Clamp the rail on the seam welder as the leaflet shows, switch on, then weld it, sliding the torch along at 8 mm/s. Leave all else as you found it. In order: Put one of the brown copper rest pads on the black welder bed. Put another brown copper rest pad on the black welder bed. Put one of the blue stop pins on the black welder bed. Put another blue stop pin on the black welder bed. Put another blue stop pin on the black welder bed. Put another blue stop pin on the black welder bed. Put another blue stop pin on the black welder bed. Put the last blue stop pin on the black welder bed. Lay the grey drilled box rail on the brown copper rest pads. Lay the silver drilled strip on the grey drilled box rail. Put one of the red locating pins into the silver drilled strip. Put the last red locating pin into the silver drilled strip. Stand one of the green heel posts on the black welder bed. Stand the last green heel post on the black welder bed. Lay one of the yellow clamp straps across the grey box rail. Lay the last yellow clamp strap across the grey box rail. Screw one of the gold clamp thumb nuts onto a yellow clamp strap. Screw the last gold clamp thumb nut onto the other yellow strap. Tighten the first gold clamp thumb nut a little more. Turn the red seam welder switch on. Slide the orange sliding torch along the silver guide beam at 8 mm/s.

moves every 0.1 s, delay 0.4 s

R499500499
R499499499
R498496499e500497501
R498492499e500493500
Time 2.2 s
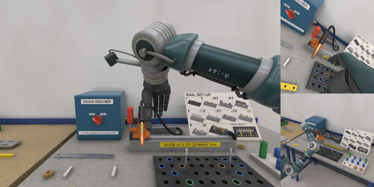C508 R508534346500600500517500599096t515488623i521606624m504606625r487607622l472604602e570517282 E510508

R498489499e500489501
R499486499e500487501
R499482499e500484501
R499479499e500481500
R498476499e499478500
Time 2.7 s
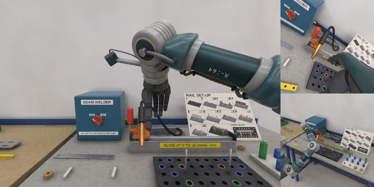C508 R508533346500600499517501599096t515488623i521606624m504606625r487607622l472604602e570517282 E510508

R498473499e498476500
R499473499e499476500
R499475499e500477500
R499476499e500478500
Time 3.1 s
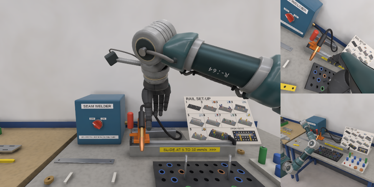C508 R508533345500600499517501599096t515488623i521606624m504606625r487607622l472604602e570517282 E510508

R499477499e500478501
R499477499e500478501
R499477499e500478501
R499477499e500478501
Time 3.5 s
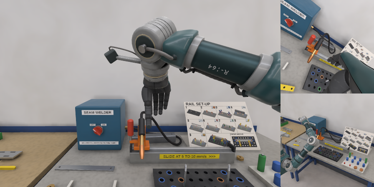C508 R508532345500600499517501599096t515488623i521606624m504606625r487607622l472604602e570516282 E510508

R498476499e500477501
R498476499e500476501
R498475499e500476500
R499477499e500477500
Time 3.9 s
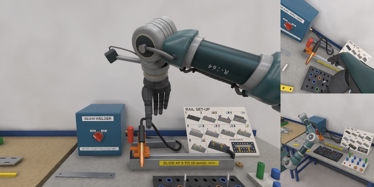C508 R508532346500600499517501599096t515488623i521606624m504606625r487607622l472604602e570516282 E510508

R499478499e500479501
R499479499e500479501
R498478499e500479501
R498478499e500478501
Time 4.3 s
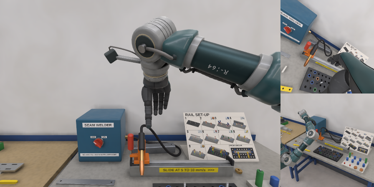C508 R508532346500600499517501599096t515488623i521606624m504606625r487607622l472604602e570516282 E510508

R498476499e500478501
R499477499e500478501
R499477499e500478500
R499478498e500479500
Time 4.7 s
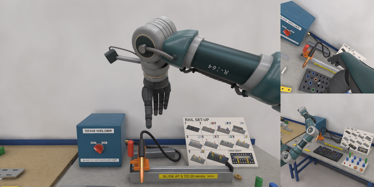C508 R508532346500600499517501599096t515488623i521606624m504606625r487607622l472604602e570516281 E510508

R498478498e500479501
R498477499e500478501
R498476499e500477501
R499477499e500477501
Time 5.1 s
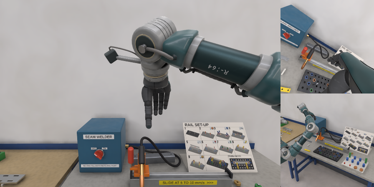C508 R508532346500600499517501599096t515488623i521606624m504606625r487607622l472604602e570516281 E510508

R498477499e500478501
R499477499e500478501
R498476499e499478501
R498477499e500478500
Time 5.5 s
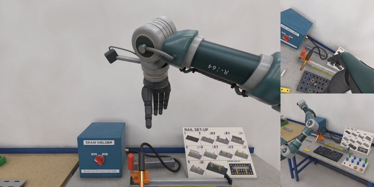C508 R508532345500600499517501599096t515488623i521606624m504606625r487607622l472604602e570516281 E510508

R498477499e500478500
R499478498e501478501
R499476498e500478501
R499477499e500478501
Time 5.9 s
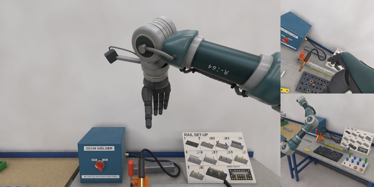C508 R508532345500600499517501599096t515488623i521606624m504606625r487607622l472604602e570516281 E510508

R498476499e499478501
R498478499e500478501
R498478499e500478501
R498479499e501478501
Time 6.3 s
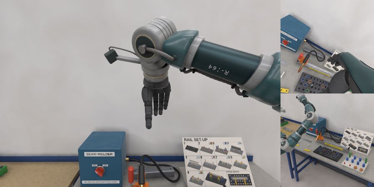C508 R508532345500600499517501599096t515488623i521606624m504606625r487607622l472604602e570517281 E510508

R498479498e501478501
R498482498e502480501
R499486499e502485501
R499490499e501490501
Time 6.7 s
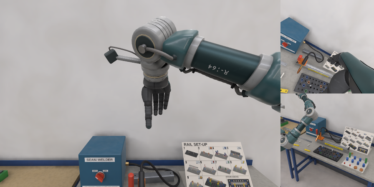C508 R508532345500600499517501599096t515488623i521606624m504606625r487607622l472604602e570516281 E510508

R498494499e500495501
hold
hold
hold
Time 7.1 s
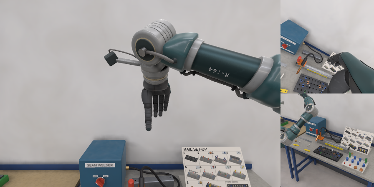C508 R508534345500600499517501599096t515488623i521606624m504606625r487607622l472604602e570517282 E510508

hold
E497509
E488533
E476567
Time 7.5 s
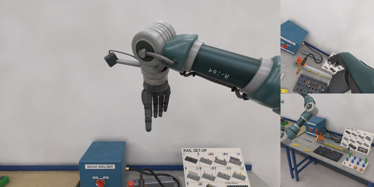C508 R508534345500600499517501599096t515488623i521606624m504606625r487607622l472604602e570517282 E510508

E463602
E454628
E449640
E451635
E459613
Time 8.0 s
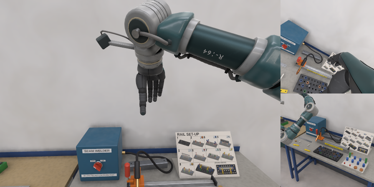C516 R502531345500600499512501599096t515488623i521606624m504606625r487607622l472604602e568514285 E507516

E472579
hold
hold
hold
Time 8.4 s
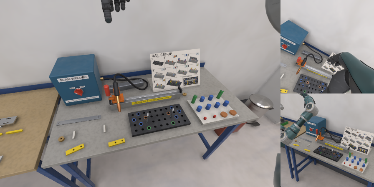C547 R479519346500600499492501600096t515488623i521606624m504606625r487607622l472604602e555503300 E496547

hold
hold
hold
hold
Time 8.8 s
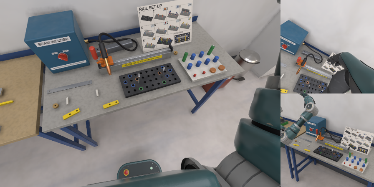C559 R470516347500600499485501599096t515488623i521606624m504606625r487607622l472604602e550499306 E491559

hold
R497501498499500501500
R495504498498499503500
R492508497496498505500
R489512496494498507500
R486515495492498509500
R484517494490498512500
R482518492488498514500
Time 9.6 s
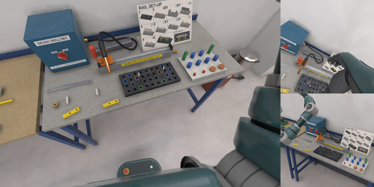C559 R469516346498600498484502599096t515488623i521606624m504606625r487607622l472604602e550500307 E491559

R481519490485498516500
R479518488483498518500
R478517486481498519500e508528514
R478515484479499521500
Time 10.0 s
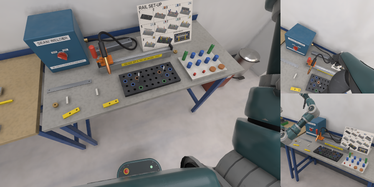C559 R464522345487598488481510598096t515488623i521606624m504606625r487607622l472604602e551505310 E491559

R479512483476501523500
R482509483472502524500
R484504485469503525500
R487499487467505525500
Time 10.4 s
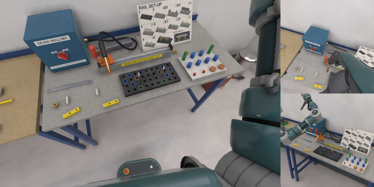C559 R456529340465587466474526593096t515488623i521606624m504606625r487607622l472604602e554515316 E491559

R492495491464506525500
R498492495461507525500
R504489502458508525500
R510488509456509525500
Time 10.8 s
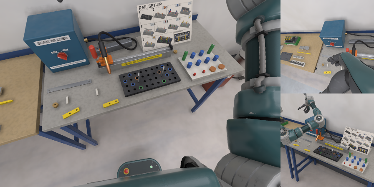C559 R447531332441554440463548580096t515488623i521606624m504606625r487607622l472604602e558530321 E491559

R516489517454509524500
R523493525452510523500
R530497533450510523500
R536505538448510523500
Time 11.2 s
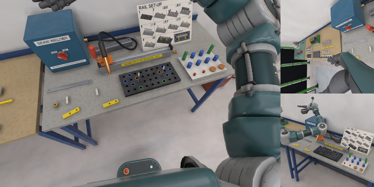C559 R446526331425496434450569552096t515488623i521606624m504606625r487607622l472604602e564549323 E491559

R542514543448509522500
R546524546447509522500
R550534547447510522500
R553545544447510521500
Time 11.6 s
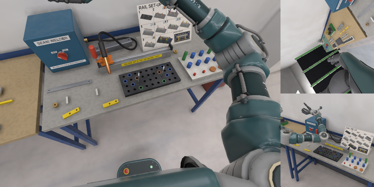C559 R455520342429437468431571512096t515488623i521606624m504606625r487607622l472604602e572569318 E491559

R555555540447510521500
R555564534448510521500
R554572526449511521500
R553578516450512520500
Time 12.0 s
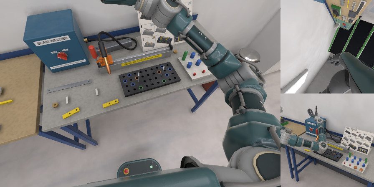C559 R474528363452418532412543479096t515488623i521606624m504606625r487607622l472604602e580588308 E491559

R552582506451512519500
R550583496452513518500
R548583487453514518500
R547583479454516517500
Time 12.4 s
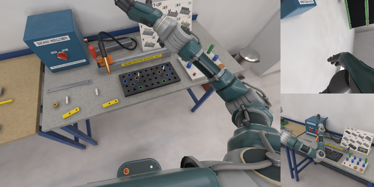C559 R497554380480454586403498476096t515488623i521606624m504606625r487607622l472604602e589600292 E491559

R549582473453519515500e518500463
R551574472454520511500e515497470
R549559474458519508500e511496481
R544541480464516504500e507495491
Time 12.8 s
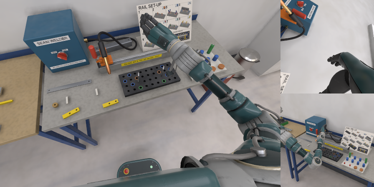C559 R519589381501516599406466506096t515488623i521606624m504606625r487607622l472604602e598605275 E491559

R537526484469512502500e504496499
R530514488473508501500e501496505
R524506489477504502500e500497507
R518499490480501503500e499497509
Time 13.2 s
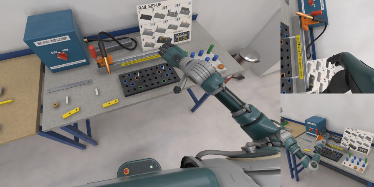C559 R539621370515572568420468551096t515488623i521606624m504606625r487607622l472604602e604605263 E491559

R514495489482498504500e499498509
R510491490485496504500e498498510
R507489490487494505500e498498509
R504487490489494505500e498498509
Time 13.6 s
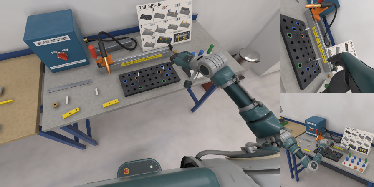C559 R552630363518592534428490568096t515488623i521606624m504606625r487607622l472604602e605604263 E491559

R502487491491493505500e498498508
R501487491493493505500e498498507
R501488492494494505500e498498506
R500490493495495504500e499499505
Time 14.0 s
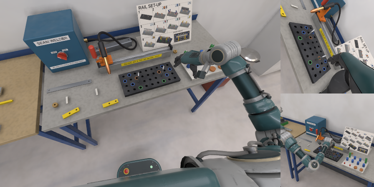C559 R557628358512598514424500565096t515488623i521606624m504606625r487607622l472604602e604603267 E491559

R500492494496496503500e499499504
R500493496498497502500e499500503
R499495497499498501500
R499498498
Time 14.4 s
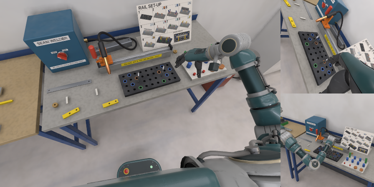C559 R558623355504600504418501558096t515488623i521606624m504606625r487607622l472604602e603602269 E491559

hold
hold
hold
hold
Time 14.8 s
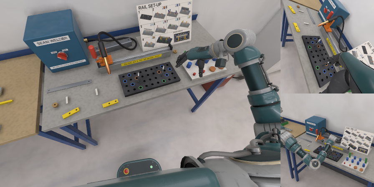C559 R558620353500600500416500554096t515488623i521606624m504606625r487607622l472604602e603602271 E491559

hold
R498499498
R498499497
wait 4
Ri501500500r500494501l500499501
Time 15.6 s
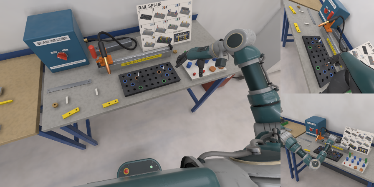C559 R558620353500600500416500554096t515488623i521606624m504606625r487607622l472604602e603602271 E491559

Ri502500500m501500500r500467498l502482507
Rm502500500r502439474l505451500
Ri502500500r502446453l507438474
Rr504472453l505458452
Rr501494475l503486463
Rl500502483
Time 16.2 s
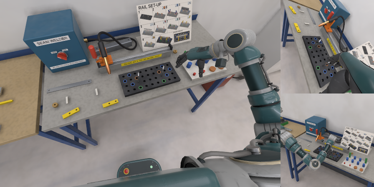C559 R558620353500600500416500554096t515488623i522605624m504606625r487594623l472599605e603602271 E491559

Rr500500498l500501495
Rr500501495l501501497 B502499499
Rr500501496 B509495498
Rr500500498 B519489495
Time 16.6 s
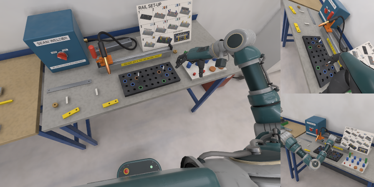C559 R558620353500600500416500554096t515488623i524605624m506606625r490540572l478537565e603602271 E491559

Rr500500499 B530482492
B540476490
B547472488
B552469487
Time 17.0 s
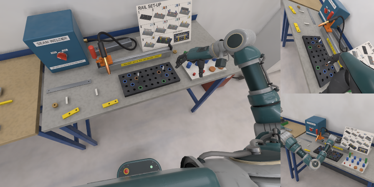C559 R558620353500600500416500554096t515488623i524605624m506606625r490540567l479539560e603602272 E491559

B554468485
B554468486
B550470486
B545473488
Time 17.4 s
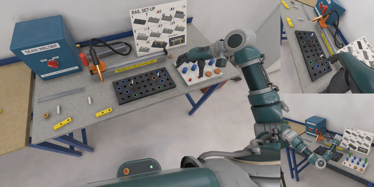C559 R558620353500600500416500554096t515488623i524605624m506606625r490540566l479539560e603602271 E491559

B538478490
B529483493
B518490495
hold
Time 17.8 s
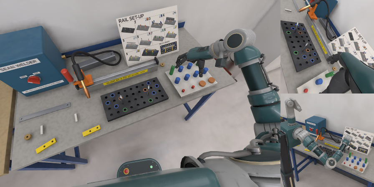C559 R558620353500600500416500554096t515488623i524605624m506606625r490540566l479539560e603602270 E491559

hold
hold
hold
hold
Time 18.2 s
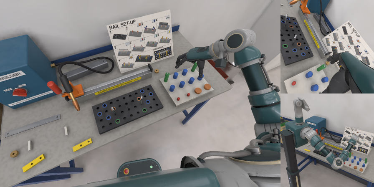C559 R557620352500600500416500554096t515488623i524605624m506606625r490540566l479539560e603602269 E491559

hold
hold
hold
R500498498i500498501
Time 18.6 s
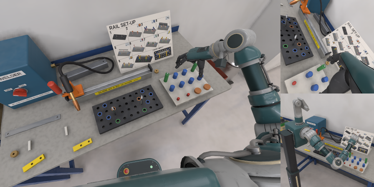C559 R558620353501600500416500554096t515488623i524605624m506606625r490540566l479539560e603602271 E491559

R505495499500498500500t500506501i500491501m500494500
R513492500500496500500t500511501i500486501m500488500
R528493500500492500500t500512501i500488500m500488500
R542497500500489500500t500513500i500490500m500488500
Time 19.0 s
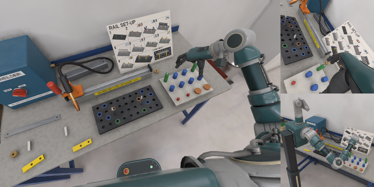C559 R558620353500600500416500554096t515488623i524605624m506606625r490540566l479539560e603602271 E491559

R551503500500486500500t500512500i500489500m500488500
R551509501500486500500t500512500i500491500m500488500
R542522501500488500500t500505500i500496500m500495500
R530534500500491500500t500504500i500498500m500496500
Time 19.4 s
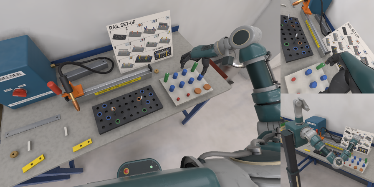C559 R563618353500600500413500549080t515498624i524591626m506596625r490540566l479539560e605600271 E491559

R516543499t500503500i500497500l500500499
R507546499500498499500t501514499i499492499m500493499r500500498l500500498
R501547498t500502500i500498500m500498500r500500499l500499500
R499547498t500497500i500503500m500501500r500500501
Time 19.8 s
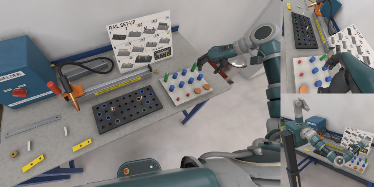C559 R583622354500600500406499533055t515512624i524581626m506582625r490540566l479539560e607595271 E491559

R499546498r500500501l500500501
R499544499
R499535499
R499525499
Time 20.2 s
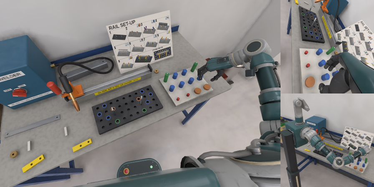C559 R587640354499600500404499528041t516520624i523575625m506577625r490540565l479539559e605600270 E491559

R500512499
R499504499
hold
hold
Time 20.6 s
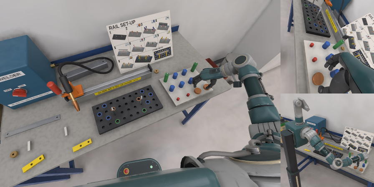C559 R587658354499600500404500528051t515514624i524580625m506580625r490540566l479539560e600605270 E491559

hold
hold
R499501499
R498503499
R498505499
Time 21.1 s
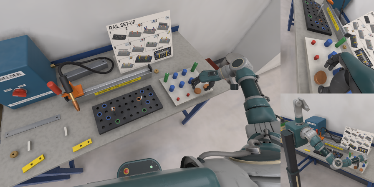C559 R587661354500600500404500528051t515514624i524580625m506580625r490540566l479539560e599606271 E491559

R498505499
R499505498
R498504498
R498504499
R498504499
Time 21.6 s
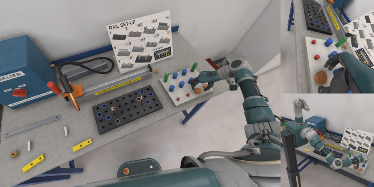C559 R587663354500600500404500528051t515514624i524580625m506580625r490540566l479539560e599607271 E491559

R499505499
R499505499
R499505499
R499504499
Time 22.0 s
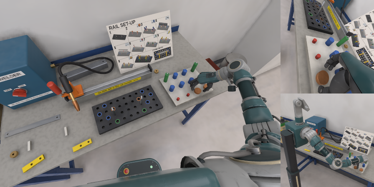C559 R587665354500600500404500528051t515514624i524580625m506580625r490540566l479539560e598607271 E491559

R499504498
R499504499
R499505499
R499499498
